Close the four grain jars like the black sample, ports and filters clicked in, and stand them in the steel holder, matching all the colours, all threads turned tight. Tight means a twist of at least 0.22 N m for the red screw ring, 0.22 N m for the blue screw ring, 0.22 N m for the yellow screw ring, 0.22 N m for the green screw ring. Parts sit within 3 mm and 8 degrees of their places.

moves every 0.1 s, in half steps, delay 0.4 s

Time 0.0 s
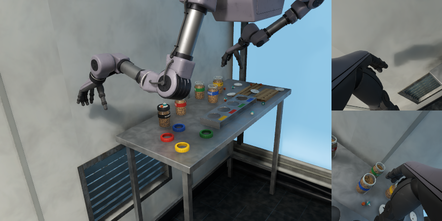C523 R587610665500600500424500565096t515488623i526605624m505606625r484606622l460602603e673521626 L419610542500600500576500435096t515512623i526395624m505394625r484394622l460398603e502572479

hold
L509494497501504499500
L519484494504508496500
L534474484509516492500
L550466478515528483500
L562460472519538477500
L567456472521546472500
L570456475519548468500
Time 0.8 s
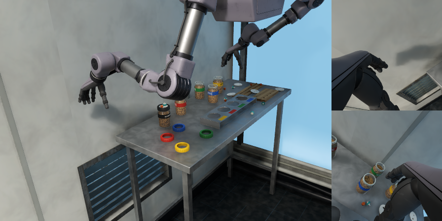C523 R587610665500600500424500565096t515488623i526605624m505606625r484606622l460602603e673521626 L423607540503600503572500430096t515512623i526395624m505394625r484394622l460398603e502570472

L570458475518548464500
L566458477514544465500
L559462478511538471500
L549470485506528478500
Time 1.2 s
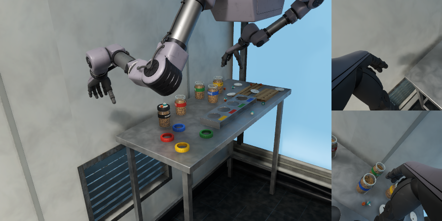C523 R587610665500600500424500565096t515488623i526605624m505606625r484606622l460602603e673521626 L437598535523597512547500412096t515512623i526395624m505394625r484394622l460398603e491550447

L534478490505518485500
L521486494502512490500
hold
hold
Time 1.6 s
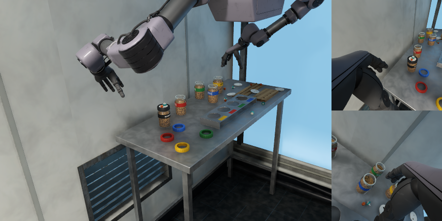C523 R587610665500600500424500565096t515488623i526605624m505606625r484606622l460602603e673521626 L450591531545589509521500402096t515512623i526395624m505394625r484394622l460398603e482533440

R500502503
R495510513
R491524525
R482546539501500501500
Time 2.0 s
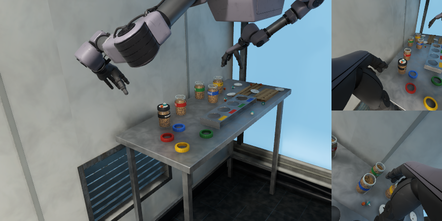C523 R587610665500600500424500565096t515488623i526605624m505606625r484606622l460602603e673521626 L453589530549587508516500401096t515512623i526395624m505394625r484394622l460398603e481531439

R473564550
R471568551
R474564549
R483548538503500500500
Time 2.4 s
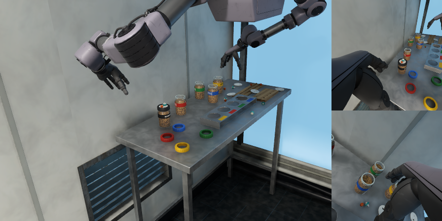C523 R586615670500600500425500566096t515488623i526605624m505606625r484606622l460602603e670537616 L453589530549587508516500401096t515512623i526395624m505394625r484394622l460398603e481531439

R486534526
R494518514
hold
hold
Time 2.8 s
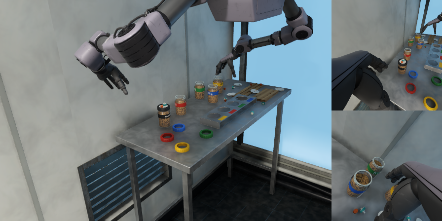C523 R580628680499600500424499565096t515488623i526605624m505606625r484606622l460602603e655557610 L453589530549587508516500401096t515512623i526395624m505394625r484394622l460398603e481531439

R500500500
hold
B500493500
B499482500
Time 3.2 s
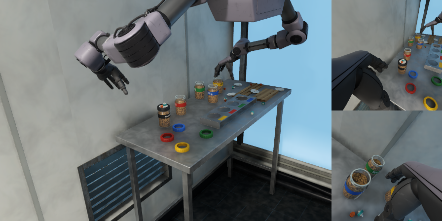C523 R579631682499600501424499566096t515488623i526605624m505606625r484606622l460602603e652559609 L453589530549587508516500401096t515512623i526395624m505394625r484394622l460398603e481531439

B499468500
B498456500
B498446500
B498440500
B498435500
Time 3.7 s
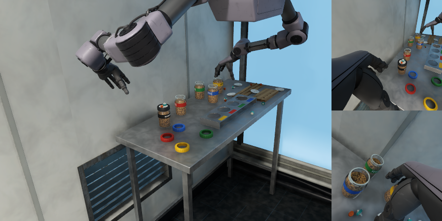C523 R582631685499600501425498566096t515488623i526605624m505606625r484606622l460602603e657559614 L456589533549587508516500401096t515512623i526395624m505394625r484394622l460398603e485531444

B498435500
B498436501
B498440501
B498448500
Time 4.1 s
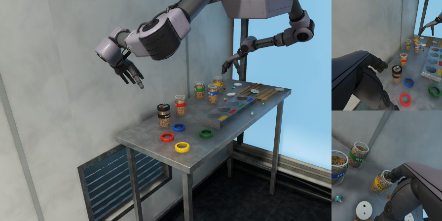C523 R598631702499600501425498566096t515488623i526605624m505606625r484606622l460602603e673559632 L472589550549587508516500401096t515512623i526395624m505394625r484394622l460398603e502531462

B498459500
B499471500
B499484500
hold
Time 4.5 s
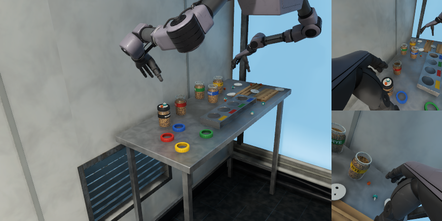C523 R616630722499600501424498565096t515488623i526605624m505606625r484606622l460602603e691559651 L490589570549587508516500401096t515512623i526395624m505394625r484394622l460398603e519531481

hold
hold
L500500500
hold
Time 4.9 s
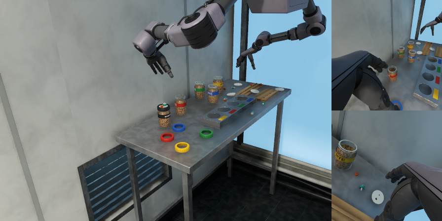C523 R624630730499600501424498565096t515488623i526605624m505606625r484606622l460602603e697559657 L498589578549587508516500401096t515512623i526395624m505394625r484394622l460398603e525531487

hold
hold
Rr500499500
Rr502482501l501495503
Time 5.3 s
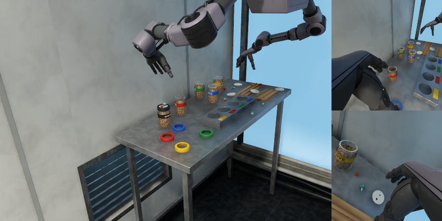C523 R623631729499600501424498565096t515488623i526605624m505606625r484606622l460602603e696559657 L497589577549587508516500401096t515512623i526395624m505394625r484394622l460398603e525531487

Rr504452489l507468506
Rr505438461l512441488
Rr503456449l511444462
Rr501482461l506469451
Rr500497480l501493468
Rr500500492l500500490
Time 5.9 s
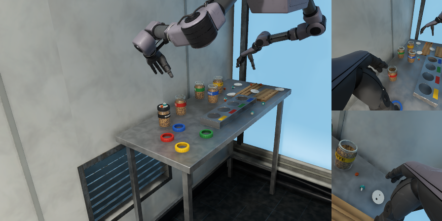C523 R623631729499600501424498565096t515488623i526605624m505606625r487572618l465582610e696559657 L498589577549587508516500401096t515512623i526395624m505394625r484394622l460398603e525531487

Rt500501500i500499500m500499500r500500495l500500497
R496508507t500504501i500496501m500495500
R494520517t500508501i499492501m500492500
R488538528t500510501i499490501m500490500
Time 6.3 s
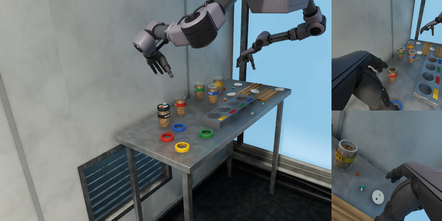C523 R623631729499600501424498565096t515488623i526605624m505606625r489540570l473537562e696559657 L498589577549587508516500401096t515512623i526395624m505394625r484394622l460398603e525531487

R483556538t500511500i499490500m500489500
R479568545t500505500i500496500m500495500
R477574549t500505500i500497500m500495500
R480568543t500505500i500499500m500498500
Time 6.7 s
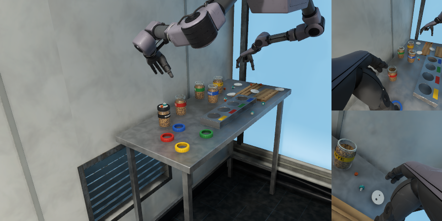C523 R622633732499600501424498565091t515494624i525599626m505600625r489540566l473537560e691562657 L498589577549587508516500401096t515512623i526395624m505394625r484394622l460398603e525531487

R483558538t500513500i500495500m500494499r500500498l500501498
R489542527t500501500i500499500m500498500r500499500l500501500
R492528518i500499500r500500501
R497516508r500500501l500500501
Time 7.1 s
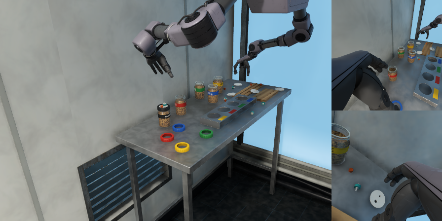C523 R618648741499600501424498565075t515502624i525592626m505592625r489540566l473537560e674569662 L498589577549587508516500401096t515512623i526395624m505394625r484394622l460398603e525531487

R498506504
hold
hold
R493498501
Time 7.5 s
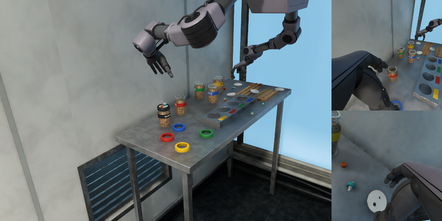C523 R616656746499600501424498565069t515506624i524590626m505589625r489540566l473538560e665570666 L498589577549587508516500401096t515512623i526395624m505394625r484394622l460398603e525531487

R487496501
R479498501
R480502499
R486504500
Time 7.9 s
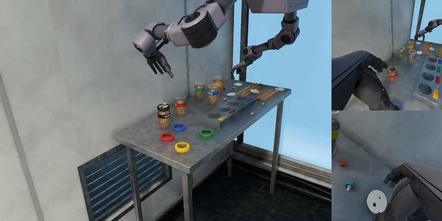C523 R616656746499600501424498565070t515504624i524589626m505589625r489540566l473538560e665570666 L498589577549587508516500401096t515512623i526395624m505394625r484394622l460398603e525531487

hold
hold
hold
hold
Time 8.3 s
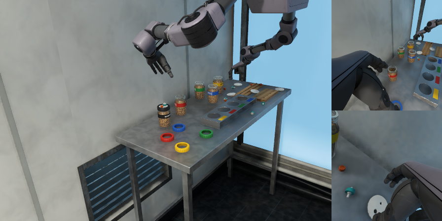C523 R612656746499600501424499565070t515504624i524589626m505589625r489540566l473538560e662571666 L498589577549587508516500401096t515512623i526395624m505394625r484394622l460398603e525531487

R501504501
R501508501
R500510500
R500510500
R500510500
R500510500
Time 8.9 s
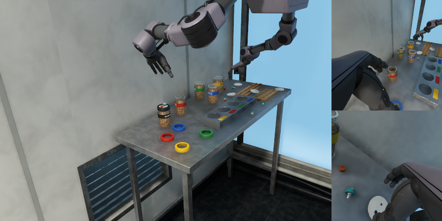C523 R612657747499600501424498565070t515504624i524589626m505589625r489540566l473538560e661571666 L498589577549587508516500401096t515512623i526395624m505394625r484394622l460398603e525531487

R500510500
R499510501
R500512500
R500512500
